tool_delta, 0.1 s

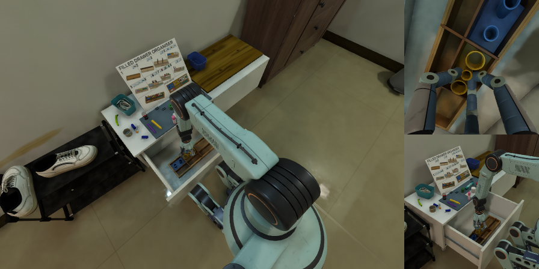R -93 1008 396, 3 99 -14, -65 12 75, 9, tips 0 -27 146, 7 3 146, -2 2 144. Base. Camera 1051, 0 89 47, 100 0 0

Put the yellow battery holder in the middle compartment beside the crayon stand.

R500500504500500500491t500516494i495492496m504490495 B500500500
